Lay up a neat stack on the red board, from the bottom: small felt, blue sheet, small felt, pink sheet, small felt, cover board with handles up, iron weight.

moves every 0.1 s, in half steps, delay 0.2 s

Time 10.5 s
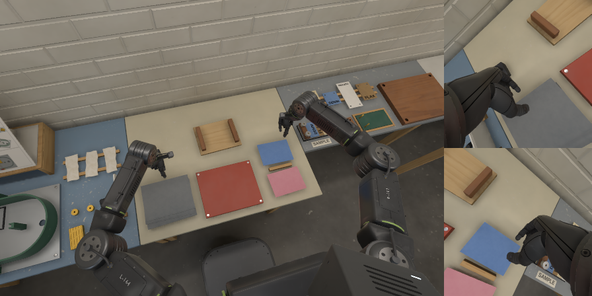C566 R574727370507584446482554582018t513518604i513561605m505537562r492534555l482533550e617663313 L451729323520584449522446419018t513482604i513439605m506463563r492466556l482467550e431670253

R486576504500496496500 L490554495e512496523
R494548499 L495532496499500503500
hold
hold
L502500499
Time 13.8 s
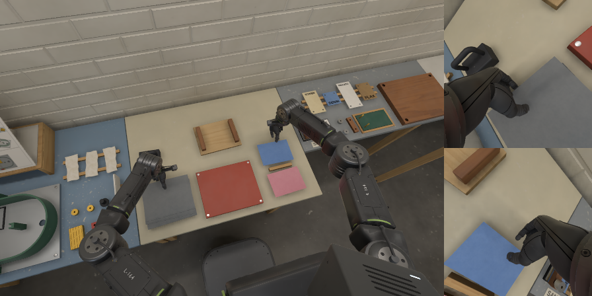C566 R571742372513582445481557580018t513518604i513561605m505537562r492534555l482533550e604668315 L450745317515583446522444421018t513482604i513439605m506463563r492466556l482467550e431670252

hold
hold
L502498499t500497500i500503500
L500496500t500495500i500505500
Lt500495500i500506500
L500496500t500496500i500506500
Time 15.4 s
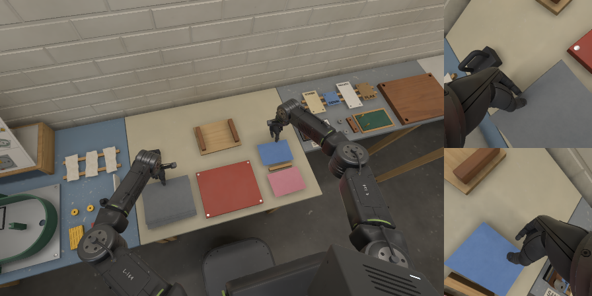C566 R571742372513582445481557580018t513518604i513561605m505537562r492534555l482533550e605668315 L449742318516582446522443421000t513470605i514455606m506463563r492466556l482467550e431670252

L501478494t500495498m500500499
L503456489t500492497i501511497m500500497r500500498l500500498e486468497
L507432477e474446485
L510418463m500500497r500500497e468430480
L515412448m500500497l501500498e465426467
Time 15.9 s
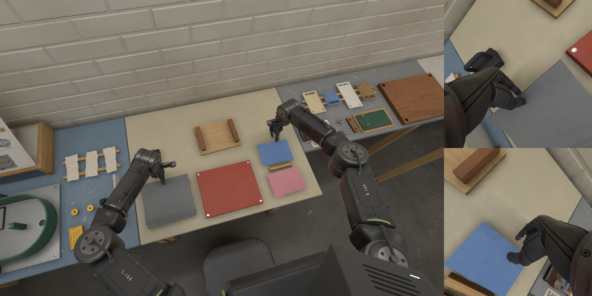C566 R571742372513582445481557580018t513518604i513561605m505537562r492534555l482533550e605668315 L450736317515583446522444420000t513469605i514455606m506463560r492466554l482467549e429665251

L518412439r500500498e468424464
L529408437m500500498r500500498l500500498e473422465
L544406442m500500498e480420472
Re493500500 L574412456r500499498l500499499e497418499
L601424472l500499499e515416531
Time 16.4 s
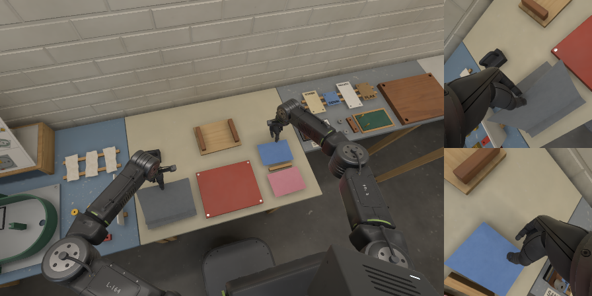C566 R571742372513582445481557580018t513518604i513561605m505537562r492534555l482533550e604668315 L454718306515583447523444420000t513469605i514456606m506463557r492466551l482467546e422649243

L622444492e536418565
L635462505e550430584
L641478513e562452595
L641490518e568476597
L642498519e579490599
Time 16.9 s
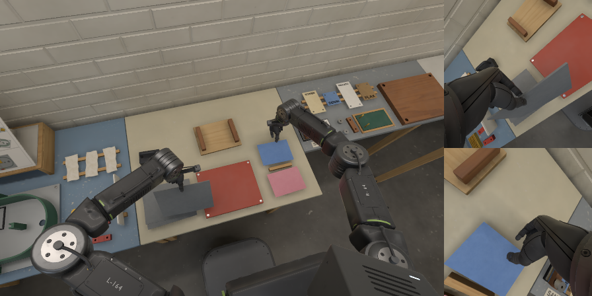C566 R571742372513582445481557580018t513518604i513561605m505537562r492534555l482533550e604668315 L478707304515583446523444420000t513470605i514456606m506463556r492465550l482466545e428634254

L642502519500502500500
L641504518
L636506514
L619508508e584506566
L593506505e570496548
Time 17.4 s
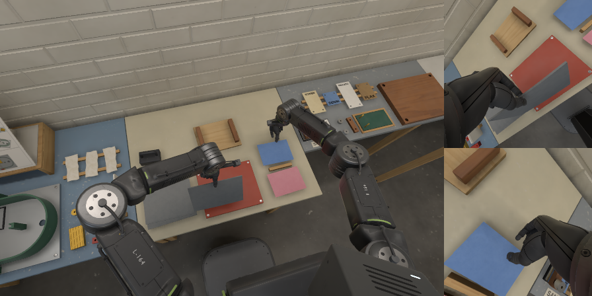C566 R571742372513582445481557580018t513518604i513561605m505537562r492534555l482533550e604668315 L507707309514582445522443421000t513470605i514456606m506463556r492465550l482466545e446633274

L558504502e550494530
R500498496 Le522494512
hold
hold
L498498497
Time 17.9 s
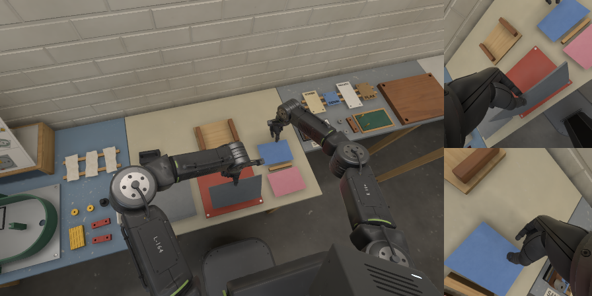C566 R571742372513582445481557580018t513518604i513561605m505537562r492534555l482533550e605668315 L520708310514583445522444420000t513470605i514456606m506463556r492465550l482466545e455632280

hold
hold
hold
hold
hold
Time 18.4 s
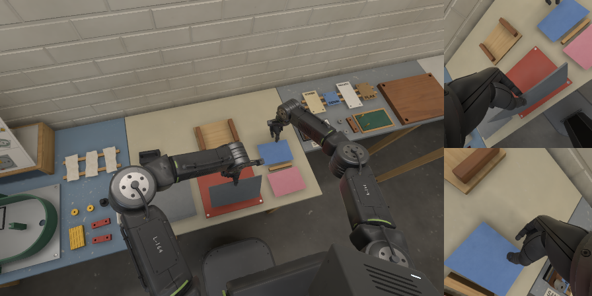C566 R571742372513582445481557580018t513518604i513561605m505537562r492534555l482533550e605668315 L520708309514583446522444420000t513470605i514456606m506463556r492465550l482466545e455632280

L498500497
hold
hold
L499498498
hold
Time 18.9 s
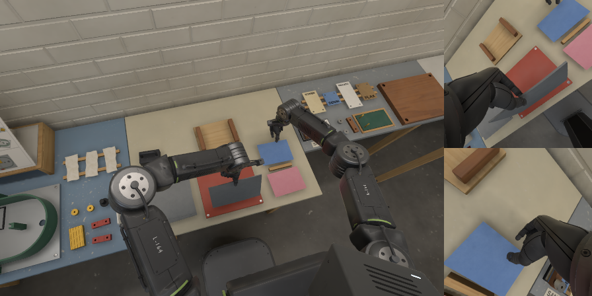C566 R571742372513582445481557580018t513518604i513561605m505537562r492534555l482533550e605668315 L520708309515583446522444420000t513470605i514456606m506463556r492465550l482466545e455632280

hold
hold
hold
hold
hold
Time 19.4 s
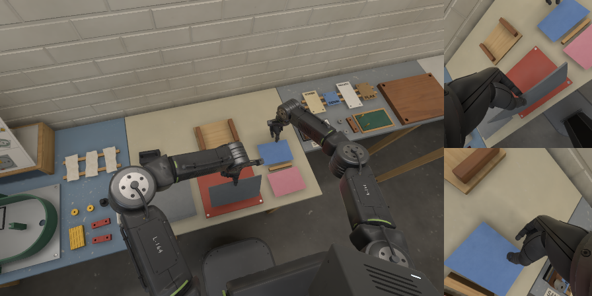C566 R571742372513582445481557580018t513518604i513561605m505537562r492534555l482533550e605668315 L520708310515583446522444420000t513470605i514456606m506463556r492465550l482466545e455632280

hold
hold
hold
hold
hold
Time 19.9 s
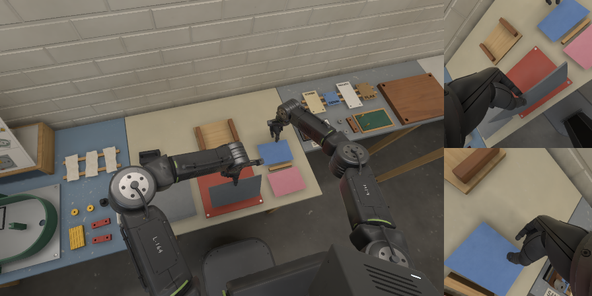C566 R571742372513582445481557580018t513518604i513561605m505537562r492534555l482533550e605668315 L520708310514583446522444420000t513470605i514456606m506463556r492465550l482466545e455632280

hold
hold
hold
hold
hold
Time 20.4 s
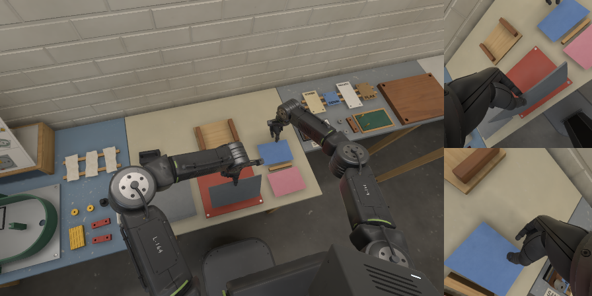C566 R571742372513582445481557580018t513518604i513561605m505537562r492534555l482533550e605668315 L520708310514583446522444420000t513470605i514456606m506463556r492465550l482466545e455632280

hold
hold
hold
hold
hold
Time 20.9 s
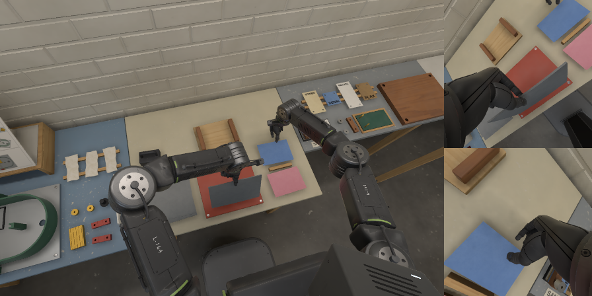C566 R571742372513582445481557580018t513518604i513561605m505537562r492534555l482533550e605668315 L520708310514583446522444420000t513470605i514456606m506463556r492465550l482466545e455632280

hold
hold
hold
hold
hold
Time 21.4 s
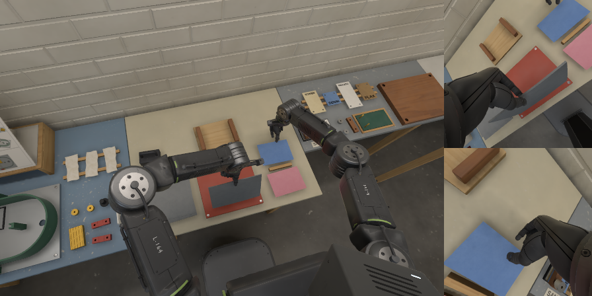C566 R571742372513582445481557580018t513518604i513561605m505537562r492534555l482533550e605668315 L520708310514583446522444420000t513470605i514456606m506463556r492465550l482466545e455632280

R500508496 L496518498500498500500
R499520494 L494536499499496503500
R497530492 L493550497
R495532489 L494552501499496503500
R497526483 L490544518499498503500
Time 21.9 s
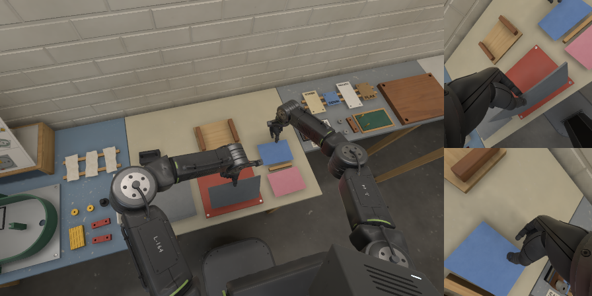C566 R571745371513582445481557580018t513518604i513561605m505537562r492534555l482533550e603670314 L519713310515582445524443421000t513470605i514456606m506463556r492465550l482466545e456634281

R498520475 L486536537
R501512468 L485532555
R504506469 L483536560e523532514
R502496477 L483544560e525532513
R502486485 L485552555
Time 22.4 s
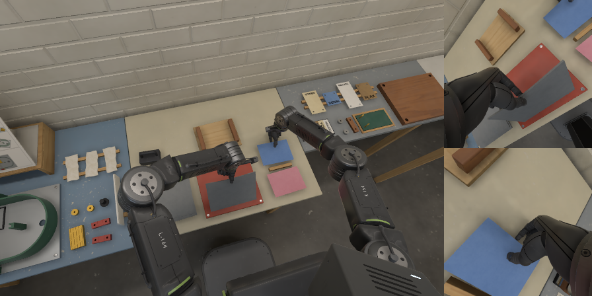C566 R571749367513583445481556580018t513518604i513561605m505537562r492534555l482533550e607672313 L516721318514582445525443422000t513470605i514456606m506463556r492465550l482466545e459641283

R501476490 L485558547
R500468496 L488564541
R500474496 L488568534
L491570527
L493568519
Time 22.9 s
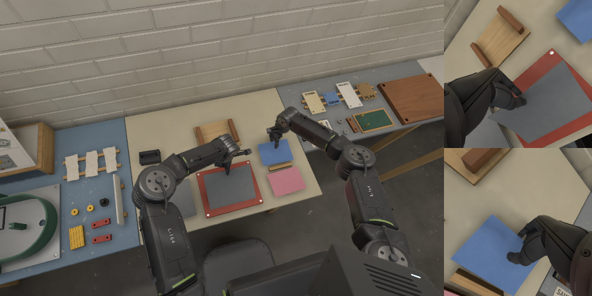C566 R571745366513583445481556580019t513518604i513561605m505537562r492534555l482533550e611670313 L514734328514582444525443422000t513470605i514456606m506463556r492465550l482466545e464650286

L497560511
L498542504
hold
hold
hold
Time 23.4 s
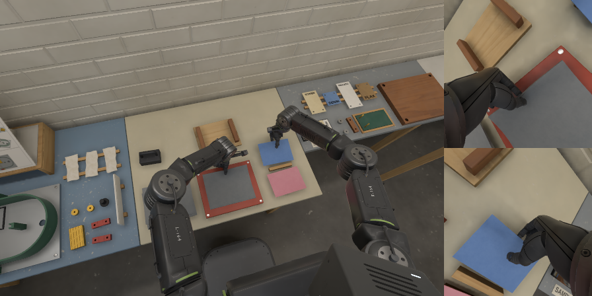C566 R571745366513582445481557580018t513518604i513561605m505537562r492534555l482533550e611669313 L513745331514582445525443422000t513470605i514456606m506463556r492465550l482466545e468659286

hold
hold
hold
R496498498
hold
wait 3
